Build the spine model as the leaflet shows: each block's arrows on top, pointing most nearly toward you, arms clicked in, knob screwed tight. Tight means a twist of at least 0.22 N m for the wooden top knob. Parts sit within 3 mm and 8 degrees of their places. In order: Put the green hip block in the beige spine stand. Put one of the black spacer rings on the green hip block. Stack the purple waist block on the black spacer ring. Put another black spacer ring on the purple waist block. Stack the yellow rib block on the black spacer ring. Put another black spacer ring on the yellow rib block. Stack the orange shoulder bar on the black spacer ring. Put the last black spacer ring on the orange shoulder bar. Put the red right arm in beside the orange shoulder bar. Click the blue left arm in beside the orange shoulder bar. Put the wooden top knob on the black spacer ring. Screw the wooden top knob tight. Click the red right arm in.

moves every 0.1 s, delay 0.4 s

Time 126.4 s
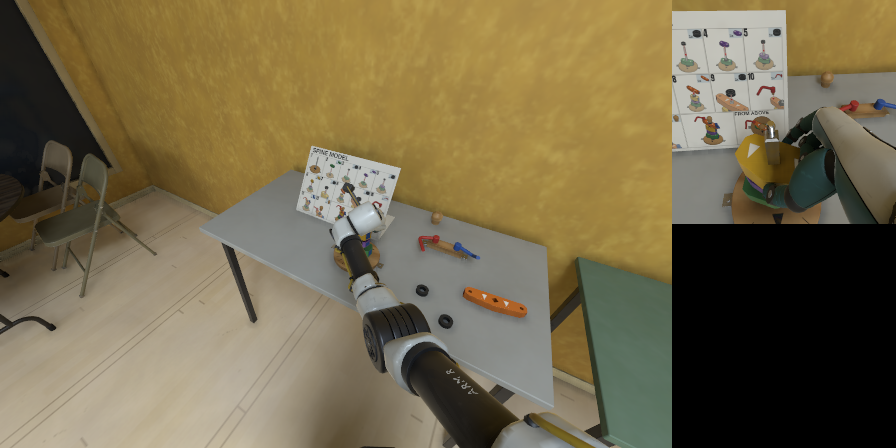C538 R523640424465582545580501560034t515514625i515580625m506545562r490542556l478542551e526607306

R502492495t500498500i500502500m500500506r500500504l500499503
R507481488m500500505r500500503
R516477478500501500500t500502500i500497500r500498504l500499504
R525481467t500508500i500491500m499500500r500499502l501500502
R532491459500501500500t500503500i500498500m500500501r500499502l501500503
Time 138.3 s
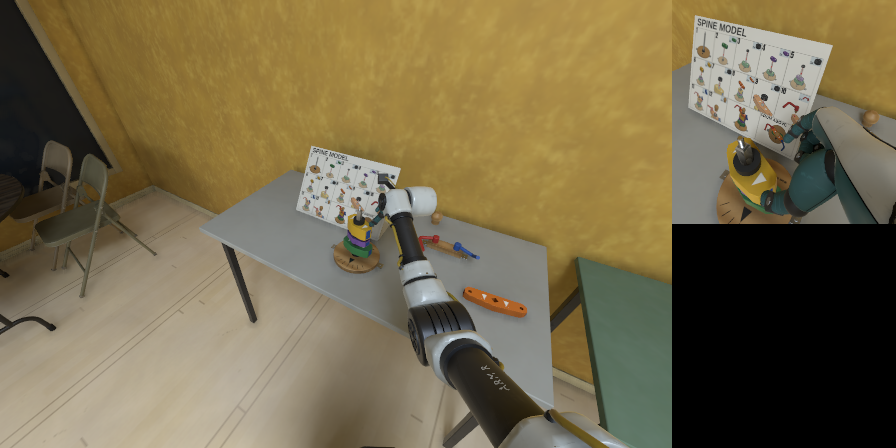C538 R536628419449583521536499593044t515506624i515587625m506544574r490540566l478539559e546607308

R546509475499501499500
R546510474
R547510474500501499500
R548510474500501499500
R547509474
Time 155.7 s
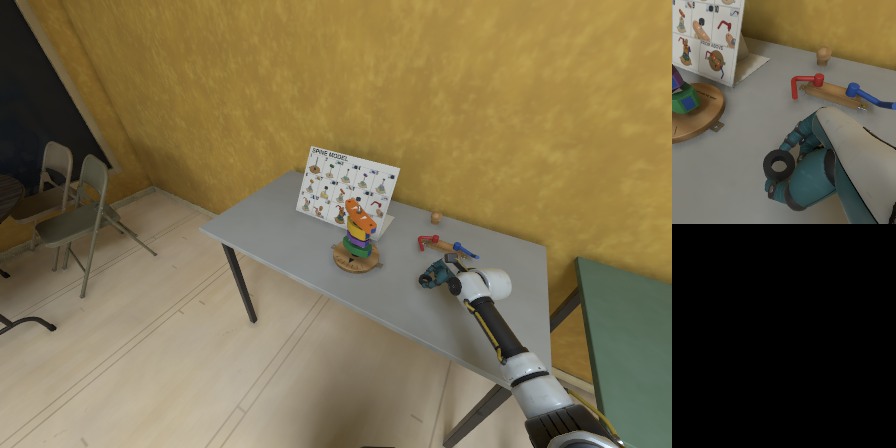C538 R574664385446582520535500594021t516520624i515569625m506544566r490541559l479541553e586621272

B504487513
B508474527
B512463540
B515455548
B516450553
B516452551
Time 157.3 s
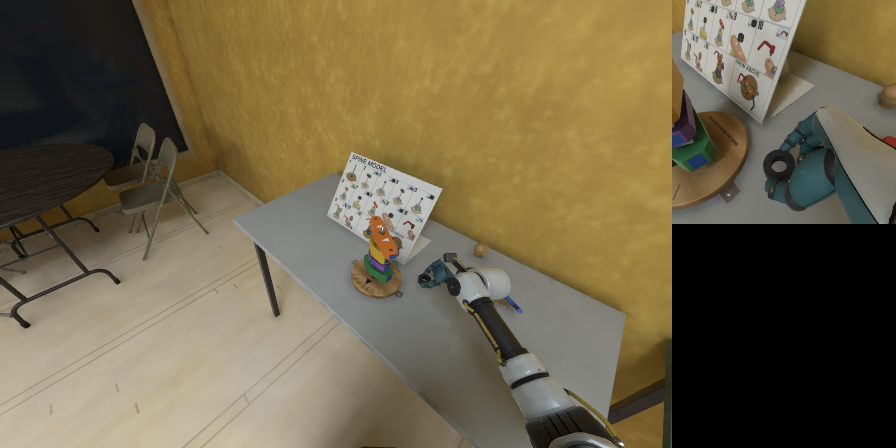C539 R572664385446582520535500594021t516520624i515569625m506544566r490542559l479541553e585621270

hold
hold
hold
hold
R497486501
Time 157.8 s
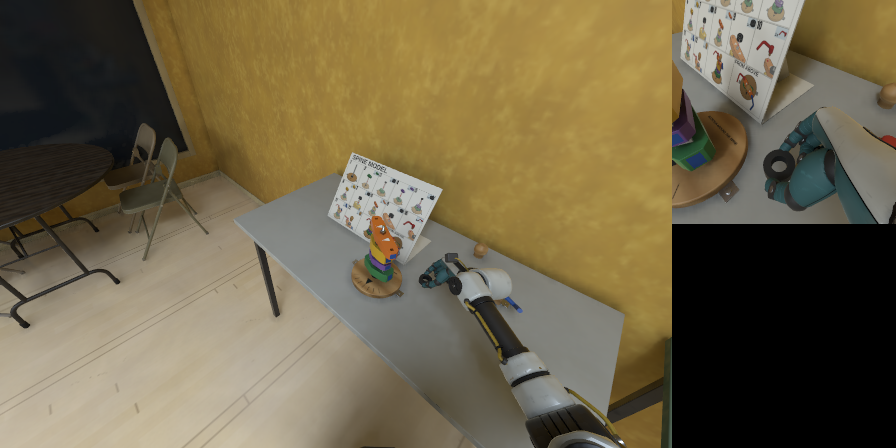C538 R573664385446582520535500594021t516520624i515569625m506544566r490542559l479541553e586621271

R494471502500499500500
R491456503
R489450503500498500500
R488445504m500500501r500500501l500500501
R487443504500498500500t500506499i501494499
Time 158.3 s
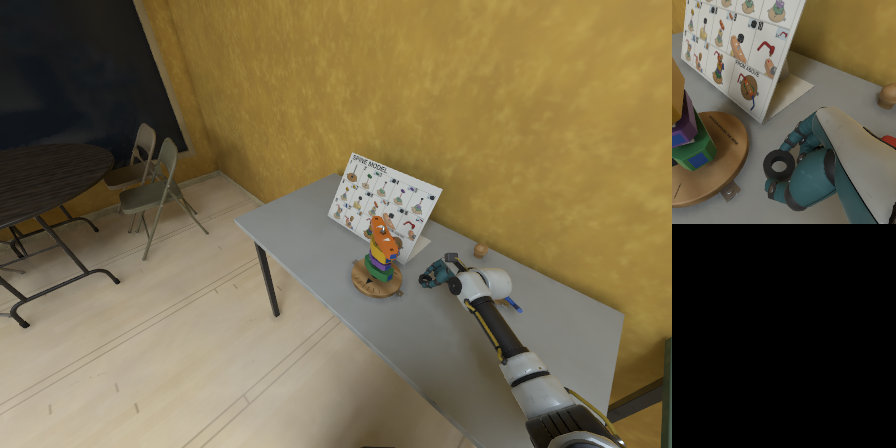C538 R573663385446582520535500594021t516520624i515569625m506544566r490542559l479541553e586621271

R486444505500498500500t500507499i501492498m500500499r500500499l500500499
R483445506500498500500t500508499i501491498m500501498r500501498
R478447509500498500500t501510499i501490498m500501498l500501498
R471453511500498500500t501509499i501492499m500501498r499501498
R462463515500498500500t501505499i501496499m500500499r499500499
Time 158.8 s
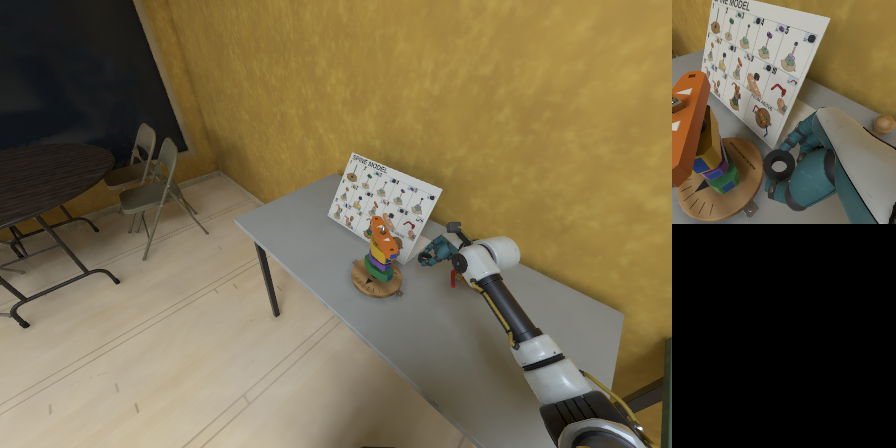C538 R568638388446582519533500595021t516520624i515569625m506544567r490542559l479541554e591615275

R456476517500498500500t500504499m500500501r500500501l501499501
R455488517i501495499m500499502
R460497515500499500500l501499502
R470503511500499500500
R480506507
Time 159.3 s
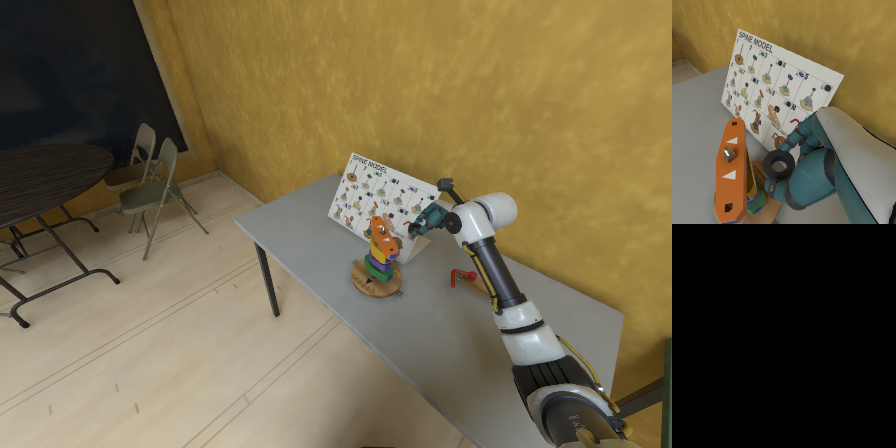C538 R556615393445582517530500595021t516521624i515569625m506545564r490543557l478542552e582613289

R490504503m500500501r500499501
hold
hold
hold
R499504499
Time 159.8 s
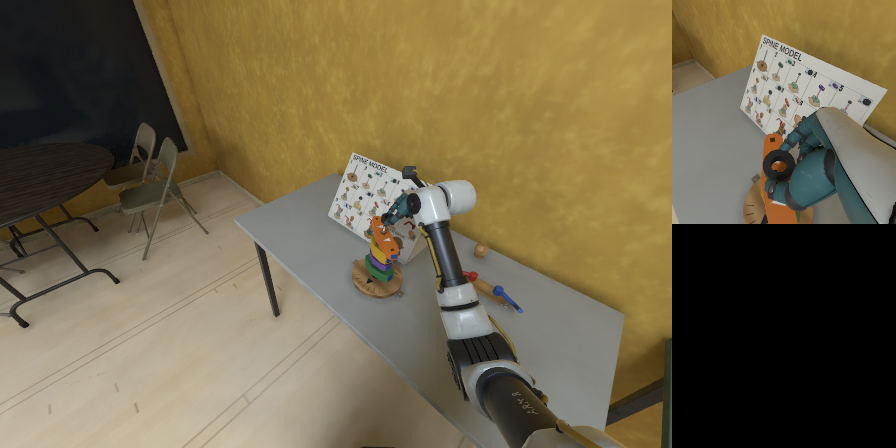C538 R539614400445582516527500596022t516520624i515569625m506544566r490542559l479540554e560616298

R499510500
R499516500
R500517499
R500516498
R500512498
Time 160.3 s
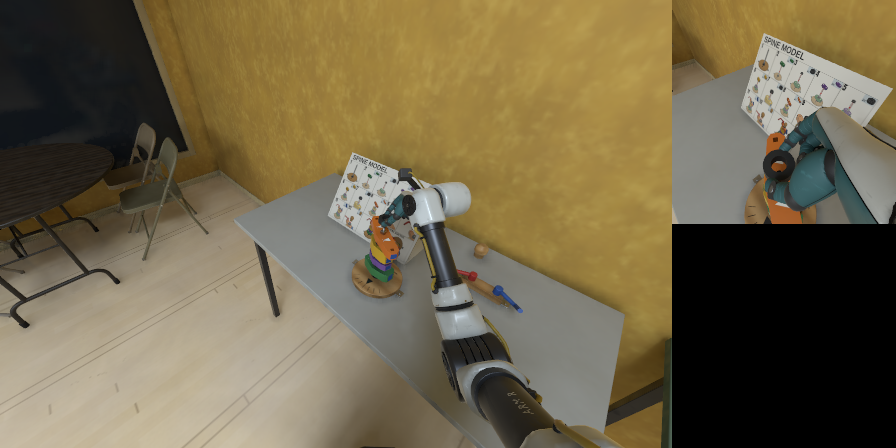C538 R538616400445582516528500596021t516520624i515569625m506544567r490542559l479540554e560616298

R499508499
R499507499
R499504499
R499502499t500504500i500496500
R499499499500499500500t500501500i500499500
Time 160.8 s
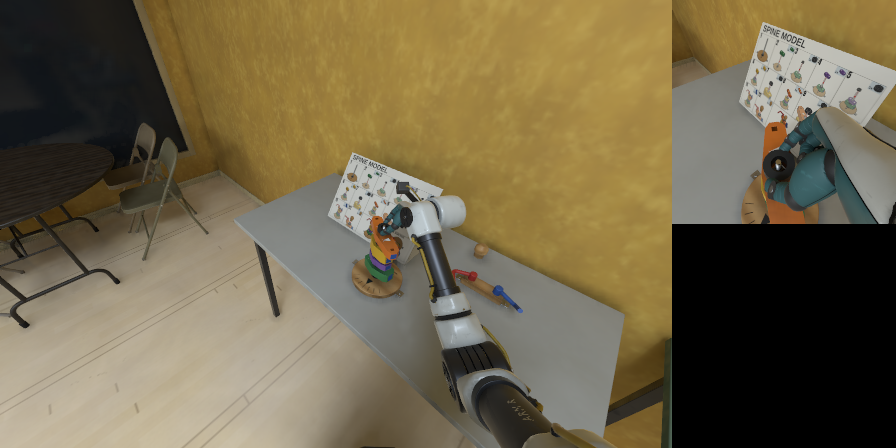C538 R538624401445582516528500596021t516520624i515569625m506544567r490542559l479540554e560618295

Rt500499500i500501500
Rt500497500i500503500
Rt500495500i500506500
Rt499491500i500512500m500500503r500500502l500500502
Rt499491500i500513500m500500505r500499505l500498503
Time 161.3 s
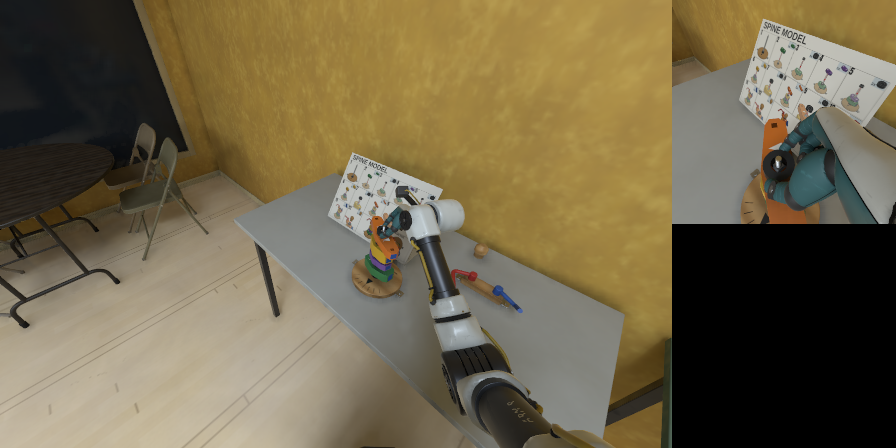C538 R538626401444582515527500596022t516519624i515569626m506544567r490542559l479540554e559619295

Rt499493500i500511500m500500506
Ri499507499r500499503l500499503
R503493497t499495500i499506499r500500502l500500503
R510483495m500500501l500500502
R522477493501501499500t499505500i500495501r500500501l500501501
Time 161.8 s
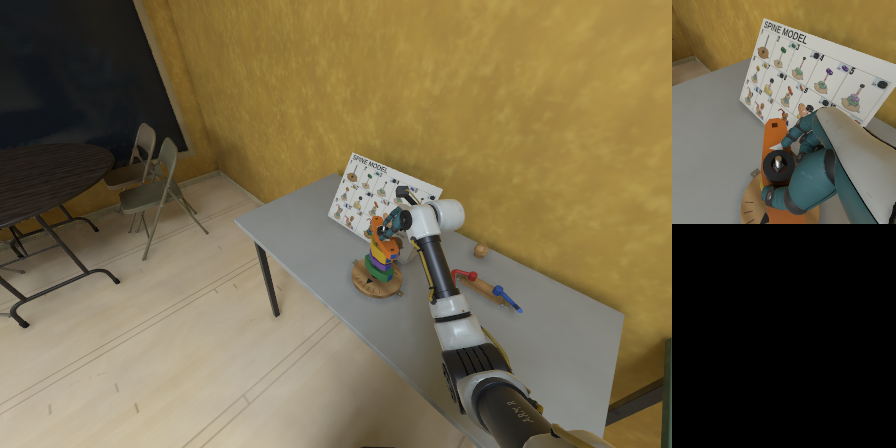C538 R538626401444582515527500596037t516510624i516581626m506544571r490541563l479539556e560619295

R535480491500504498500t500508500i500493501
R545491489499507497500t500505500
R550502489499509496500t500503500i500495500
R551510490499509496500t500503500i500496500
R550514491498509496500
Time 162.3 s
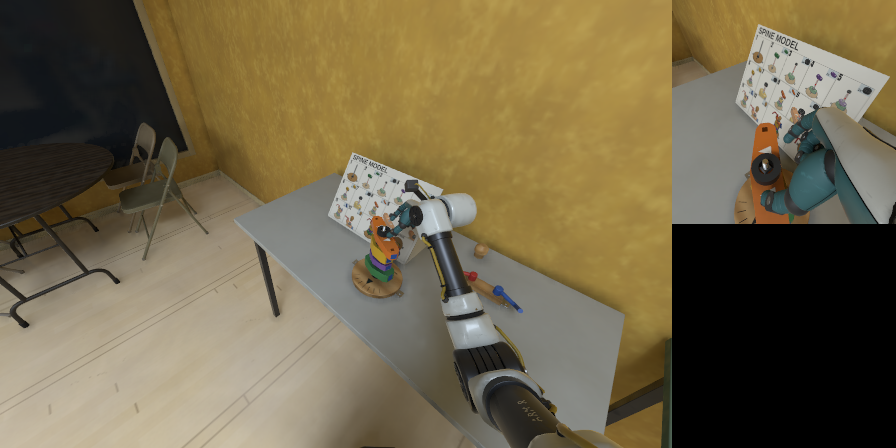C538 R545621399445582516528500596041t514509624i515585625m506544574r490540566l478539559e565617295

R550516491498510496500t501500500i500498500
R549517491498510496500t501505499i501494499m500500499r500500499l501500499
R550518490499509496500t500502500i500500499m500500501r499500500l501500500
R550518491498509496500i500502500m500500501r500500501
R550518491498510497500r500500501
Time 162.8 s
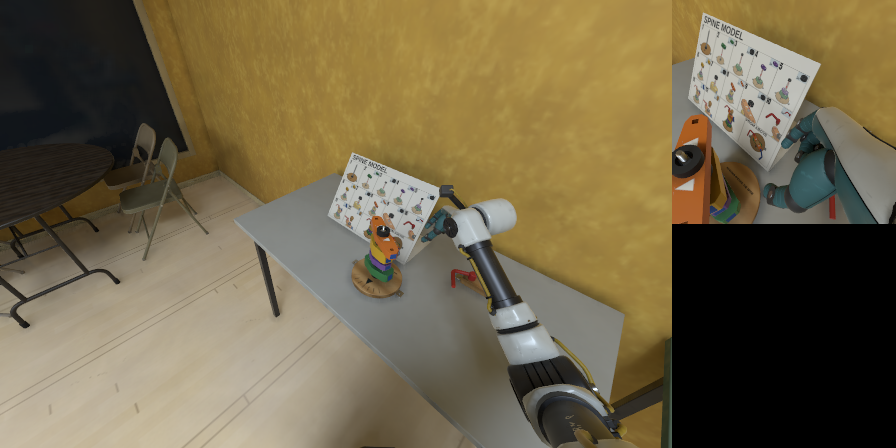C538 R570624395454586521542500591031t515515624i515578626m506544574r490540566l478539559e583614287

R549517491498510497500
R548518491498510496500
R547519492498509496500
R544519493498509496500
R539519494498508497500
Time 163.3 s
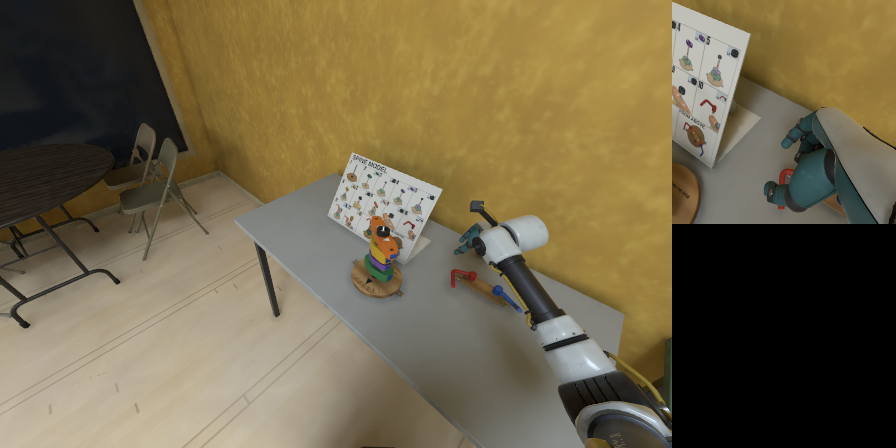C538 R596634391463589526557500582029t515516624i515578625m506544575r490540566l479539559e597608278

R527517497498507498500
R514516499499505498500
R504512500499503498500
R500506500
hold
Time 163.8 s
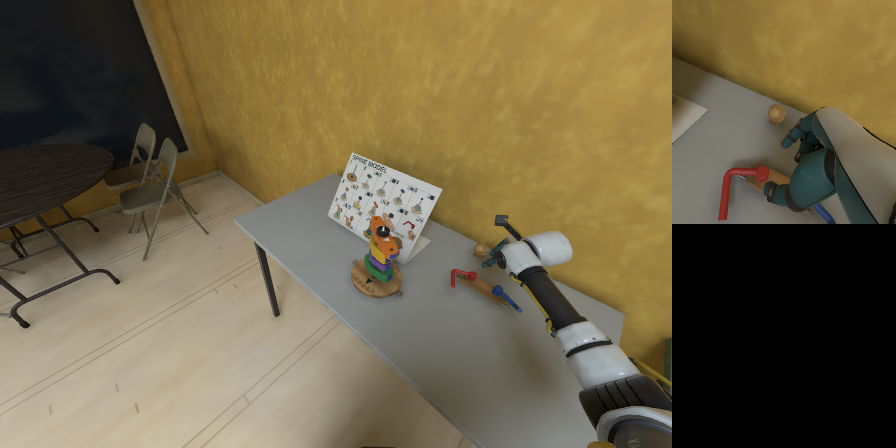C538 R619645388472592527569500573030t515516624i515578625m506544575r490540566l479539559e601605276

hold
hold
R496511503t500504500i500496500
R493525507t501516498i501485498m500500498r500500498l500500498
R490535510500500501500t500506499i500495499m500500499r500500499l500499500
R490536511t500498500i500502500m499500500r500500501l500500501
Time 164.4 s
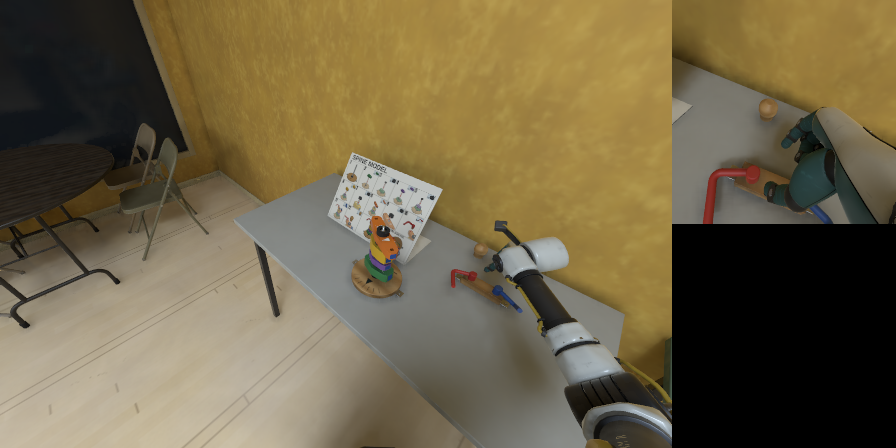C538 R622650388474593527571499570030t515516624i515578625m506544575r490540566l479539559e598607278

R490532509m500500501r500500501l500500501
R492525506t500503501i500496501m500500501
R495513503500501499500t500511500i500490500
Rt500512500i500489500
Rt500503499i500496499
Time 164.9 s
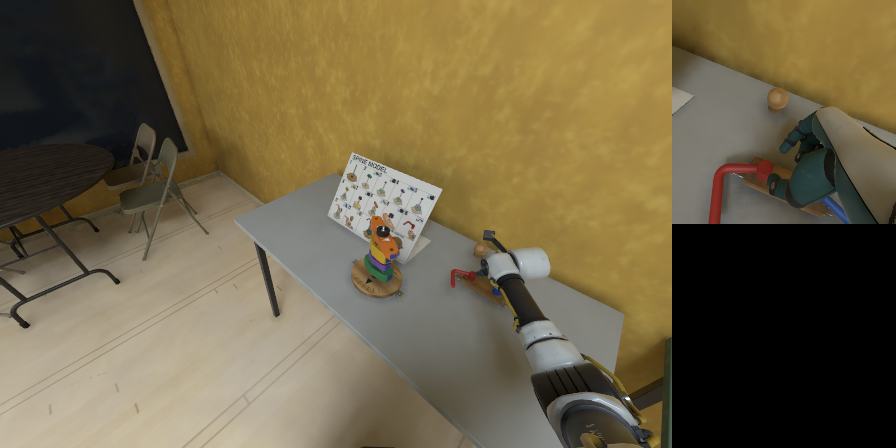C538 R619662392473593527571500570018t515524624i515571624m506544573r490540565l479539559e588612284

Rt501513496i501490496m500500498r500500498l500500498
R500498499t503526490i504476490m500500497r500500497
Rt504535483i506469484m500500497r500500497l501500497
Rt504535484i506470485m500500497r500500497
R499490499t504536483i506468484m500500497r500500497l501501497
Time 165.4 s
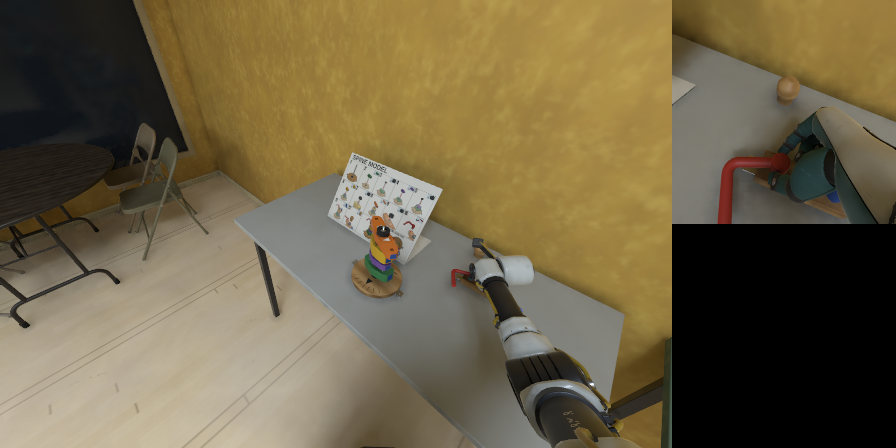C538 R617670394474593527571500570011t515528625i515564625m506544574r490540566l479539560e583613289

R500478499m500500497r500500497
R497464499500502500500m500500497r500500497l500500498
R491453501500504500500m500500497r500500497l500500498
R484448503500506500500
R478447504500507500500m500500497r499501498l500501498
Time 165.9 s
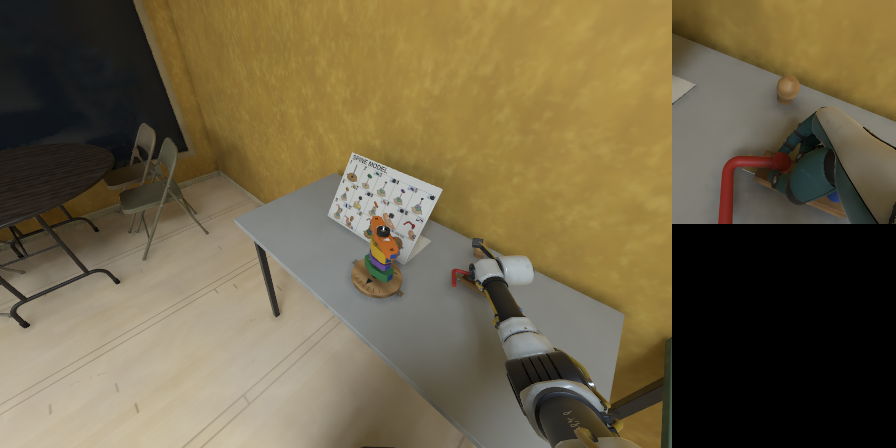C538 R617669394474593527572500570008t515531624i516562624m506544570r490540561l479539556e583613288

R475448505500508500500
R473449506500509500500
R470451507500509501500t507535484m500501498r500502499l500501499
R467453508500508501500
R464457510500508500500
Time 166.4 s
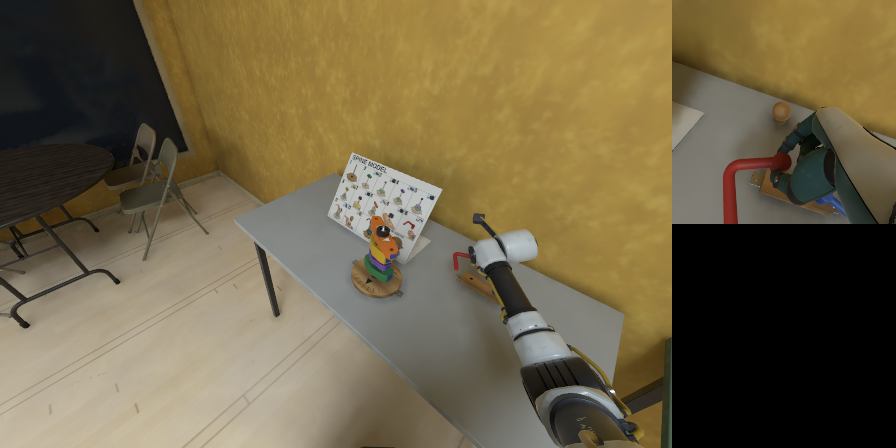C538 R612648395476593529577500564007t514531623i517563624m507544565r490540558l479540552e587612286

R459461511500508500500
R454468512500508500500
R451473513500508500500
R449480513500508500500
R448486514500508500500
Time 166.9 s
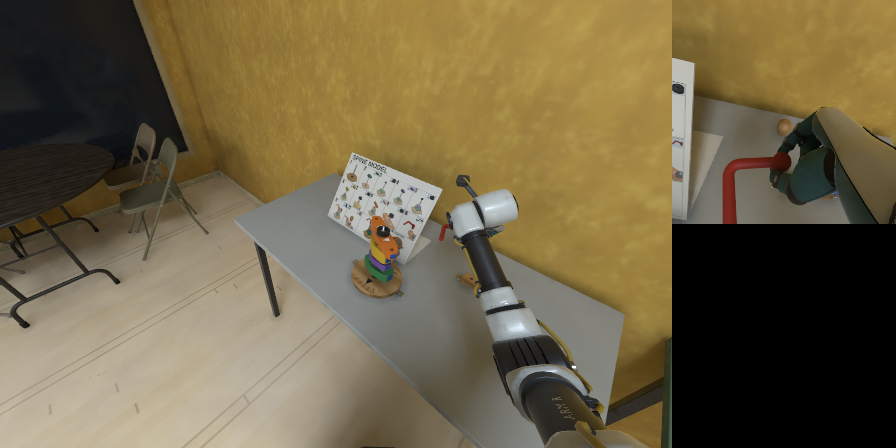C538 R597624400481593533586500551008t514531623i517563624m507545563r490542556l478542551e576610296

R447492514500508500500
R446496514500508500500
R446498514500508499500
R445498514500508499500
R449499513501508500500
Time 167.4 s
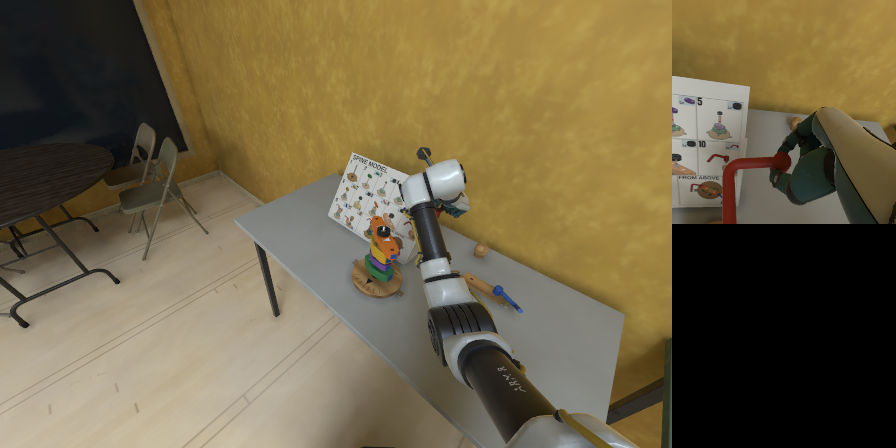C538 R573613407485593535592500539008t514531623i517563624m507545562r490542556l478542551e551606308

R454500512501507500500
R464502509501506500500
R473504506500504500500
R484504503500503501500
Rt507535483
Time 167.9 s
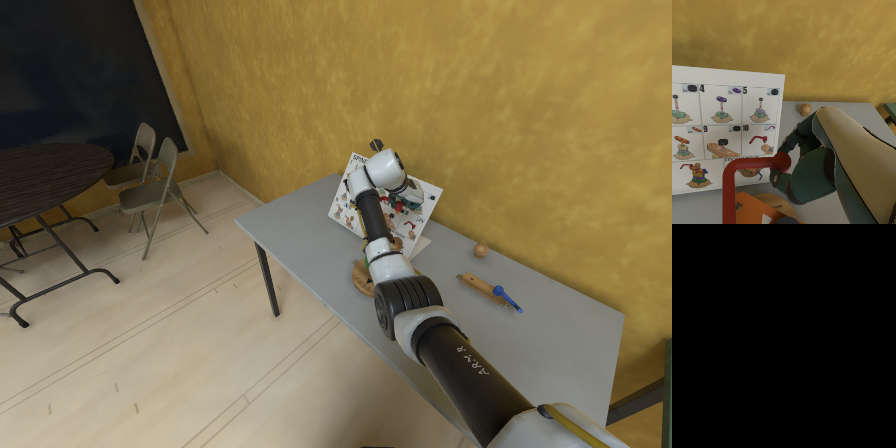C538 R547612415491593536597500525008t514531623i517563624m507545562r490542556l478542551e529595314

R498499499
hold
hold
R498502497500503499500
R497506497499505498500
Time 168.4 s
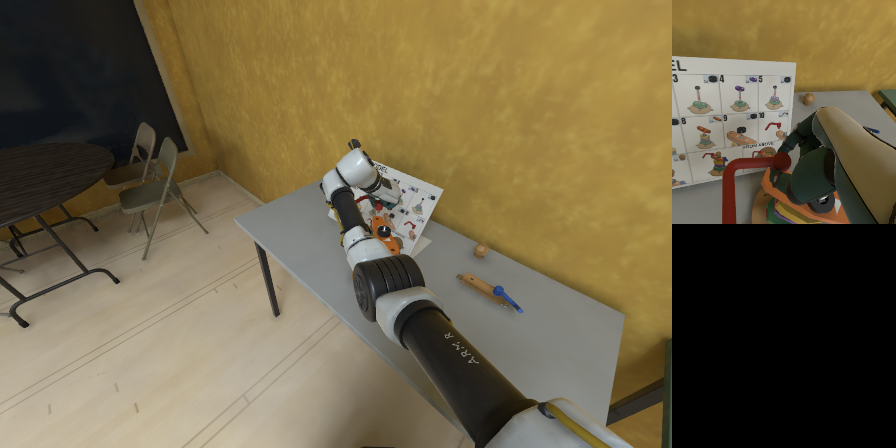C538 R535615418493593537598500518008t515531623i517563624m507545562r490542556l478542551e522587317

R497509497499504498500
R499509498500502499500
R500508498
R500506498
R500505498
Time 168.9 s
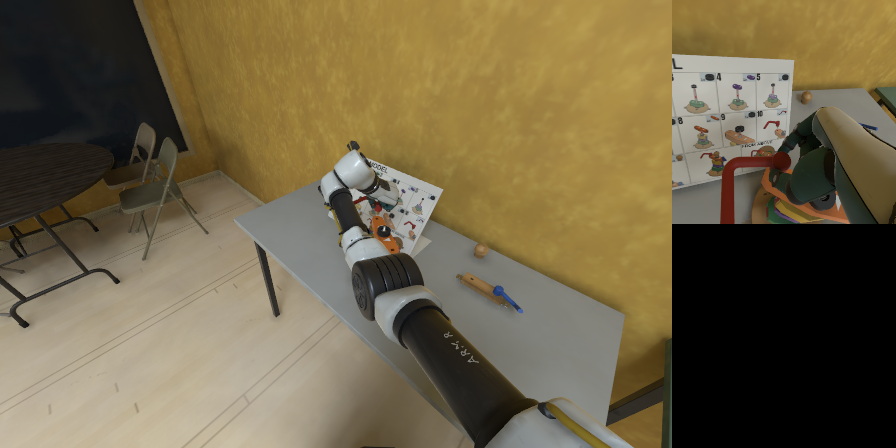C538 R535616418495593537599499515008t515531623i517563624m507545562r490542556l478542551e521585317

R499504498
R499502498
hold
hold
hold
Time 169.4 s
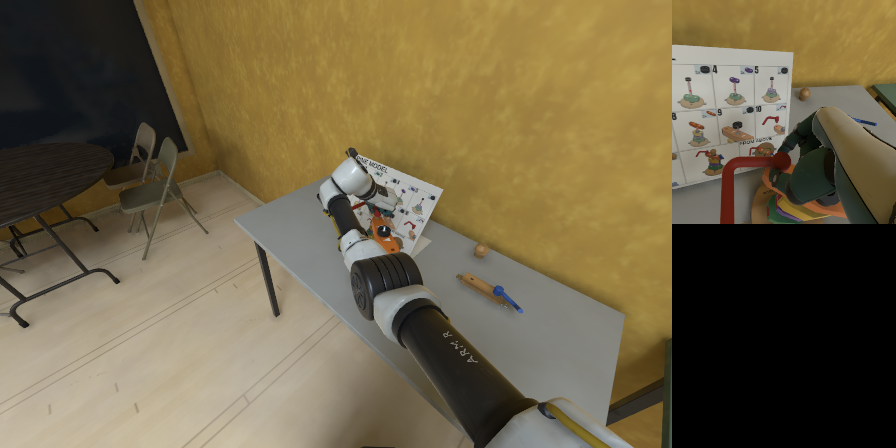C538 R535621418497593537599498513008t516531623i517563624m507545562r490542556l478542551e521586317

hold
R499502499
R499505499500499500500
R499508498
R498510498t507534484i506467483
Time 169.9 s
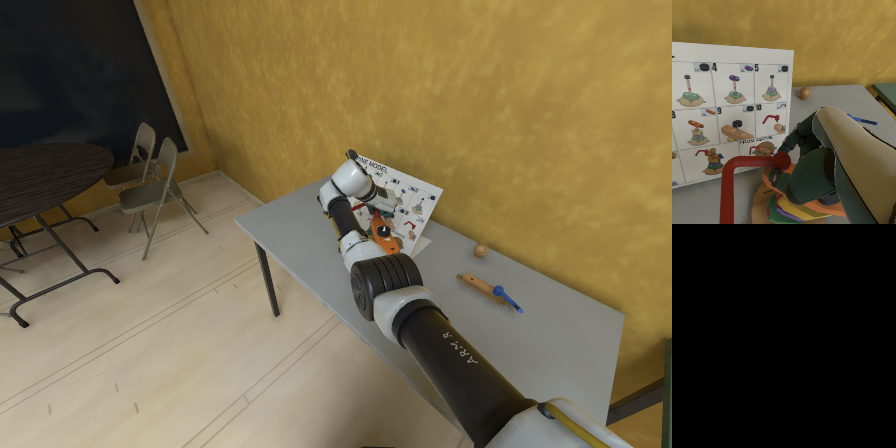C538 R535622418497593537599498513008t516531623i517563624m507545562r490542556l478542551e521586317

R498510498500499500500
R498511498
R498513497
R497516497499499500500
hold
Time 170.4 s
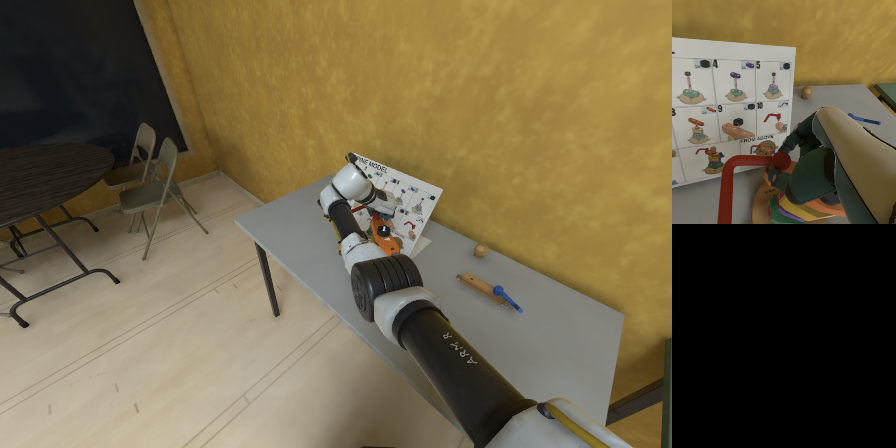C538 R535624418497593537599498514008t517531623i516563624m507545562r490542556l478542551e521587317

Rt502535484
R497510498497500501500
R497505497
R498500497
R497497497
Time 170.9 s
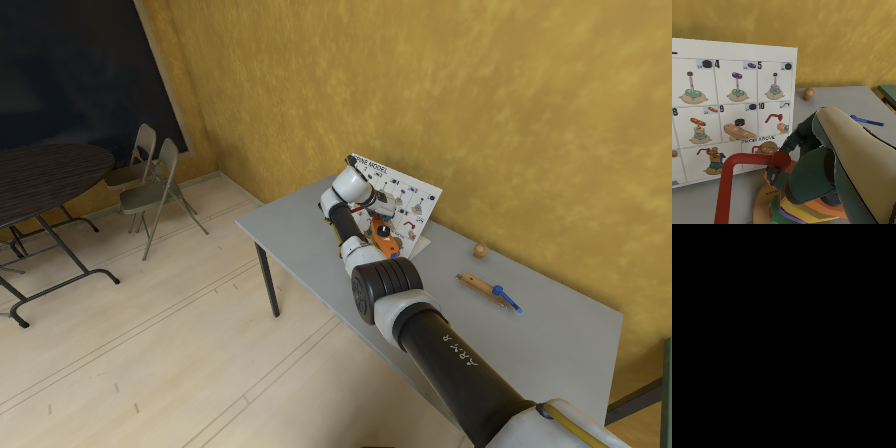C538 R535625419497592539599497515007t519532623i515563624m507545562r490542556l478542551e521588317

R497496497
hold
hold
hold
hold
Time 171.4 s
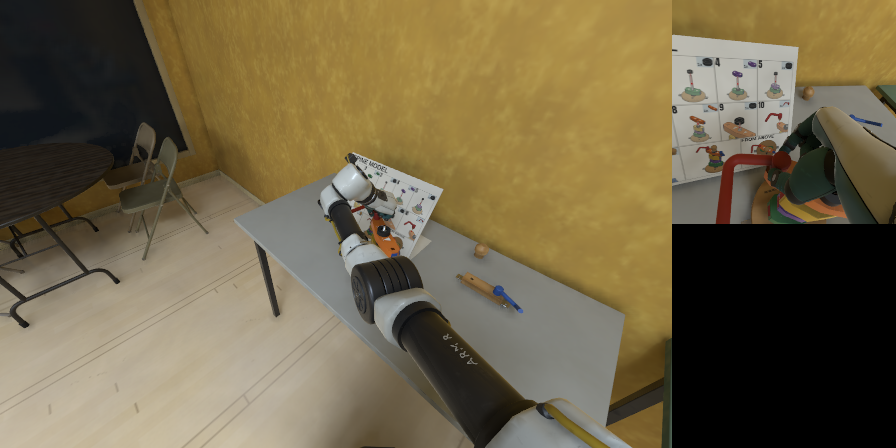C538 R534624418496593537599498515008t517532623i515563624m507545562r490542556l478542551e521587316

R500499498500495500500
R500499498500491500500
R500500498500493500500
Rt503527489i505474489
R499500498500499500500t501510497i502491497
R499500498500499500500t500499500i500501500
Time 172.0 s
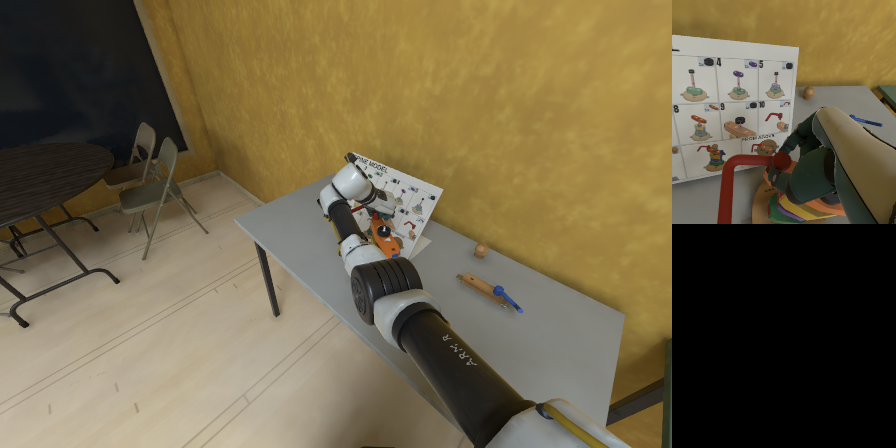C538 R534624418495593536598498518008t517531624i515563624m507545562r490542556l478542551e521589316

R499500499500499500500t499497500i500503500
Rt499495500i500504500
R500498499t498489500i500509500m500499505r500500503l500499504
Rt499491501i500508501m500499506r500499504l500499503
Rt499495501i500503501m500500506r500498507l501498506
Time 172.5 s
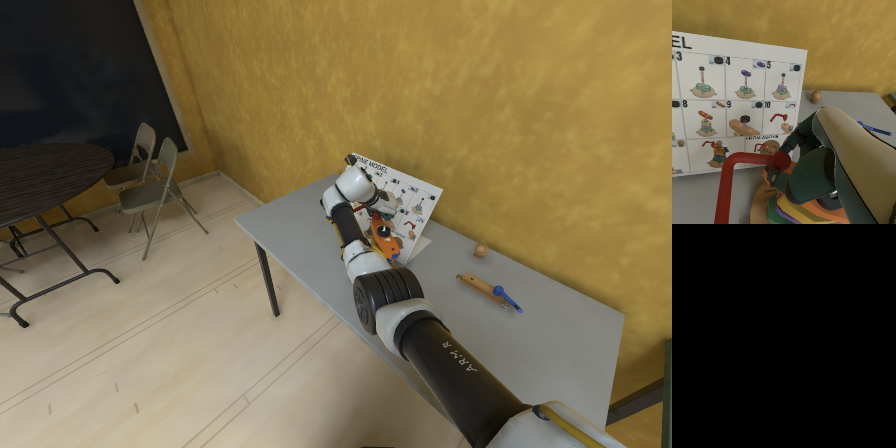C538 R534624418493593536597498525009t518531624i516565624m507545562r490542556l478542551e522592314

Rm500500506l500499503
Ri500499500m500500505r500499505l500500503
Rm500499504r500500502l500500502
Rr500500502l501499502
Rl501500501
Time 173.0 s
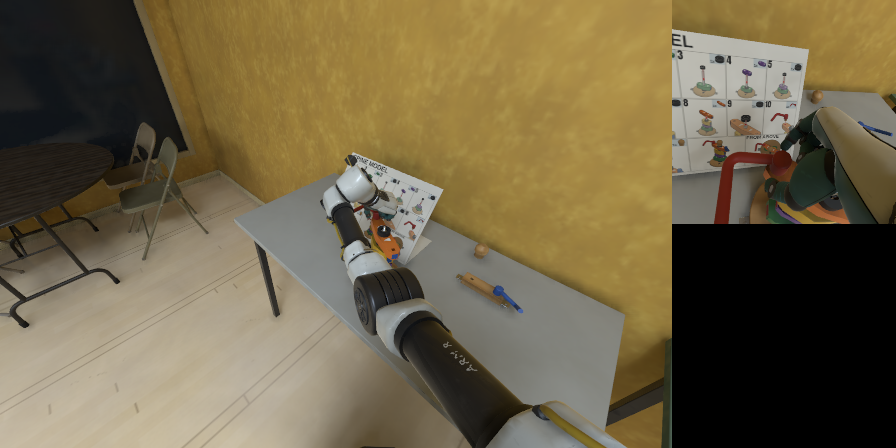C538 R534624418493593536597498525025t516520624i515574625m507544568r490541561l478540555e522592314

Rl501500501
hold
R499498498
hold
R499498497
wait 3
R501486494t499499500i499501500
